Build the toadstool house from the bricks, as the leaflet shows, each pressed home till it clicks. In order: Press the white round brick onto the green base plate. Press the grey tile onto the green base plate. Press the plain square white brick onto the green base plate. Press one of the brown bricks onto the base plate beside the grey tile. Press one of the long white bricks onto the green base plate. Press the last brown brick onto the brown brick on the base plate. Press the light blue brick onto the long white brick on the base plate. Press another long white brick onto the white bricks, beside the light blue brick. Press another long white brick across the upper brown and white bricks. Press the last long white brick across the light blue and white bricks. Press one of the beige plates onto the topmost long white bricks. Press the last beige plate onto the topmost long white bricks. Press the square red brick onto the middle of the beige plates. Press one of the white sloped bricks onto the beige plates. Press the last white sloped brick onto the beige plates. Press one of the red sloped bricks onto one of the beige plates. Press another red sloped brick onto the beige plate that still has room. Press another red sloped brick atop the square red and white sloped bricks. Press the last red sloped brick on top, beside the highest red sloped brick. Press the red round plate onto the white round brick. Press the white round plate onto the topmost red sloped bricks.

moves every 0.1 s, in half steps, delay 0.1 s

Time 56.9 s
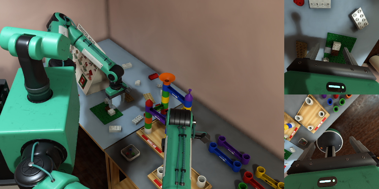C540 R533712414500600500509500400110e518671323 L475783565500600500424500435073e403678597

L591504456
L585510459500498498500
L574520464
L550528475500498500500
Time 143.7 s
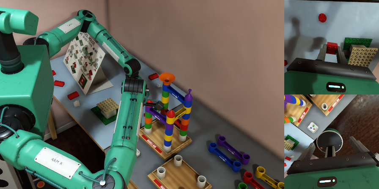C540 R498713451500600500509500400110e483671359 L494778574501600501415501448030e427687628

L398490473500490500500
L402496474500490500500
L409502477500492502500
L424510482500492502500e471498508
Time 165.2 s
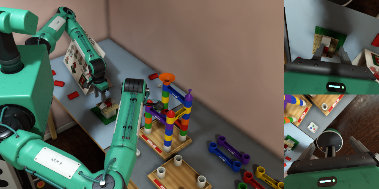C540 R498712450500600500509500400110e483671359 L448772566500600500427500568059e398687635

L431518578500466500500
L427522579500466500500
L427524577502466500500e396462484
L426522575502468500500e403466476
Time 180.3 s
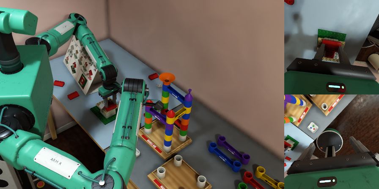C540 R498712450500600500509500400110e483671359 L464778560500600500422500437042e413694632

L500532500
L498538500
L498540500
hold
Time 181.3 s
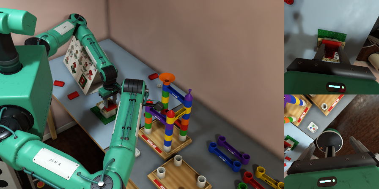C540 R498713450500600500509500400110e483671360 L464779560499600501422500437042e414695632

L494464501498498498500e491478504
L478462513500488498500
L461474527500476498537
L440494546500460500500
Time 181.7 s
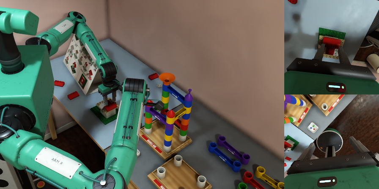C540 R498712451500600500509500400110e483671359 L463773561500600500425500434042e410691633

L425510559500448500500
L416518565500442500500
L414520564500442500500
L414522564500444500500
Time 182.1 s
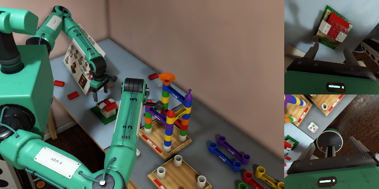C540 R498712451500600500509500400110e483671359 L448774573500600500453500412079e388685636

L414522564500444500500
L414520564500442500500
L411518562500442502500e409452477
L411514562500444502500e412458470
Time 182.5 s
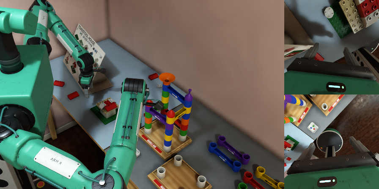C540 R498712451500600500509500400110e483671359 L429779588500600500495500400079e366673634

L411512562500444500500
L412510564502442500500
L412510566502442500500
L414508566500444500500e436466459
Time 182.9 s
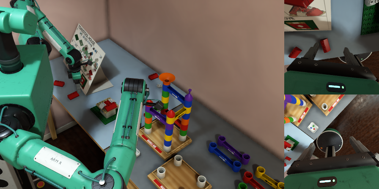C540 R498712451500600500509500400110e483671359 L410782602500600500538500407079e347663626

L415508568500444500500e442476459
L416510567500442500500e449476464
L416512567500442500500e461484470
L422514564500444502500e468492476
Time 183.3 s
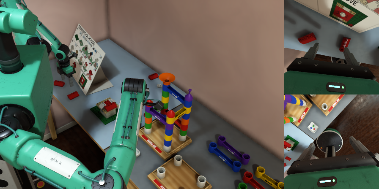C540 R498712451500600500509500400110e483671359 L391785617500600500573500432079e334656617

L431516558500446502500e476500483
L448520544500456500500e488510492
L463522529502468500500e491514498
L483514514502482500500
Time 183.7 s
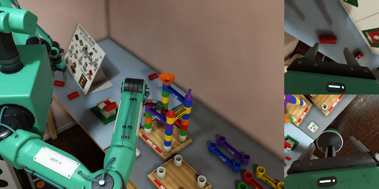C540 R498712451500600500509500400110e483671359 L376789630500600500594500466079e328656613

hold
L500498498
hold
L498500498
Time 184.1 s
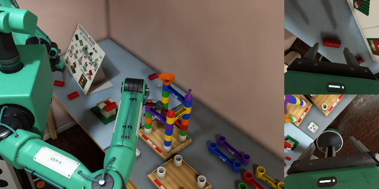C540 R498712451500600500509500400110e483671359 L374791632500600500596500473079e328657613

L497512497
L499526496500498500500
L500536498
L498538500
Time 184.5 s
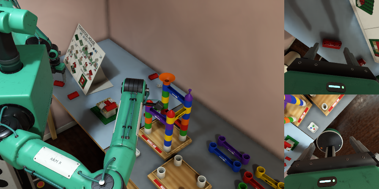C540 R498712451500600500509500400110e483671359 L374795631500600500597500474079e329659615

L498526498
L498510498500500500473
hold
L500498498
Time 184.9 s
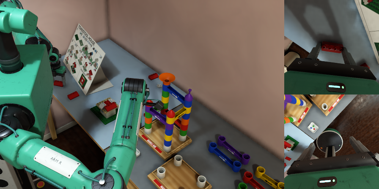C540 R498712451500600500509500400110e483671359 L374800632500600500597500474063e332663618

hold
L500494498
L500466498e480482482
L501436496500502500500
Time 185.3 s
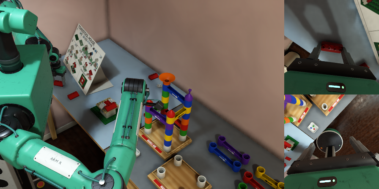C540 R498712451500600500509500400110e483671359 L374799631500600500597500474062e332663618

L514432481500514500500
L535448466500528500500
L557464451500544500500
L571472439500558500500e522498516
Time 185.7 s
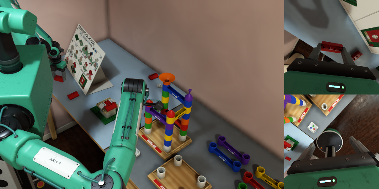C540 R498712450500600500509500400110e483671359 L378787628500600500593500464062e329655613

L576478434500564500500
L578482434500564500500
L577486432500564500500
L580488433500564500500e554530539
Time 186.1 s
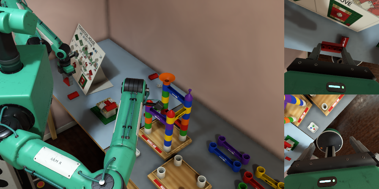C540 R498712451500600500509500400110e483671360 L397782613499600500563501422062e336655618

L582490435500564498500
L582492437500564498500
L583492439500564500500
L583490441500564500500
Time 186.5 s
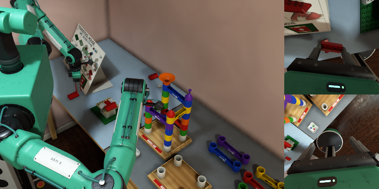C540 R498712451500600500509500400110e483671360 L415780599500600500519500402062e350662627

L583486441500562500500
L583482441500564500500
L581478441500564498500
L581476439498564498500
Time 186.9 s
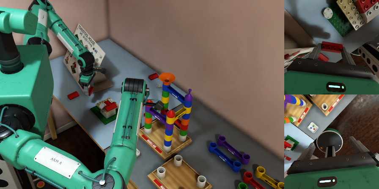C540 R498712451500600500509500400110e483671359 L434777587500600500470500405062e368673634

L578480444500564500500
L569486450500560500500
L553496460500548498500
L535506472500536498500
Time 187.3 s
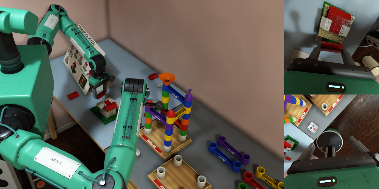C540 R498712451500600500509500400110e483671359 L448774576499600500434500425062e387684636

L515506484500520500500
L503502495
hold
hold
L500516498
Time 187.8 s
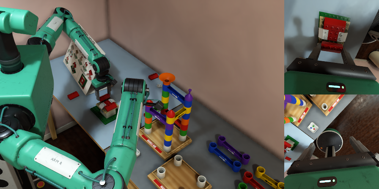C540 R498712451500600500509500400110e483671359 L453775573500600500422500437062e393688636

L500532498
L501528496e520508498
L503516493
L503506495
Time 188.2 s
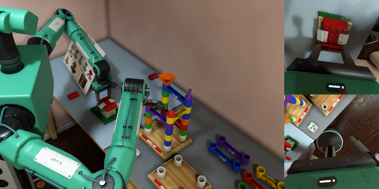C540 R498712451500600500509500400110e483671359 L454780572499600500422499437062e396690635

L502504498
L500502498
L495502497
L498502498
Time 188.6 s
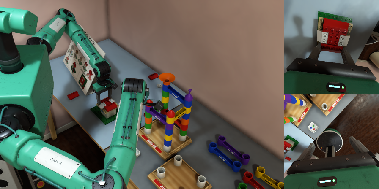C540 R498712451500600500509500400110e483671359 L454781572500600500422500437062e397690635

L500504500
L498504500
L498508498
L496524499
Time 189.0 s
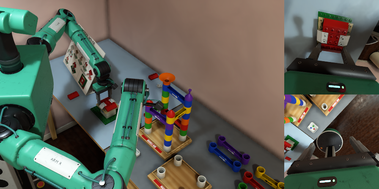C540 R498712450500600500509500400110e483671359 L454781572500600500422500437062e397690635

L496538499
L498542498
hold
hold
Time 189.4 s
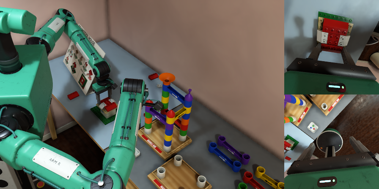C540 R498712450500600500509500400110e483671360 L454782572501600500423501437063e397690635

hold
L496514499
L496494501
L496490501
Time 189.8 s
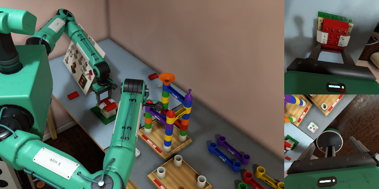C540 R498713450500600500509500400110e483671360 L454782572500600500422501437062e397690635

hold
L497496497
L501502496
L501504496
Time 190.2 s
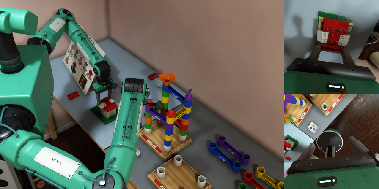C540 R498712451500600500509500400110e483671359 L454781572500600500422500437062e396690635

L497502495
L498500498
L502500500
L500500500
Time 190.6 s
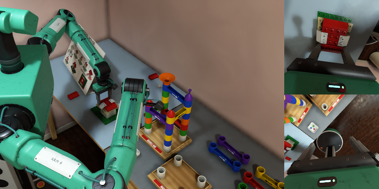C540 R498712451500600500509500400110e483671359 L454782572500600500422500437062e397690635

L495500497
L495502497
L498504500
L498522500
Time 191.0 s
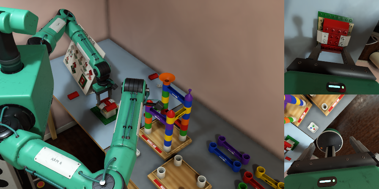C540 R498712451500600500509500400110e483671359 L454782572500600500422500437062e397690635

L498540500
L498538500
hold
hold
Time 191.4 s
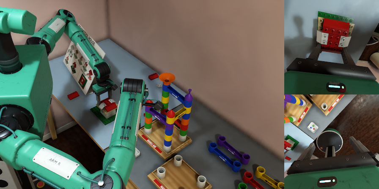C540 R498712450500600500509500400110e483671360 L454783572500600500422500437062e398691635

hold
L498518500
L498502500
L498498500
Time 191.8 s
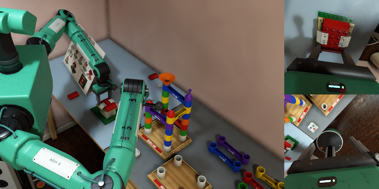C540 R498713450500600500509500400110e483671360 L454783572500600500422500437062e397691635

L498498500500502500512
hold
hold
hold
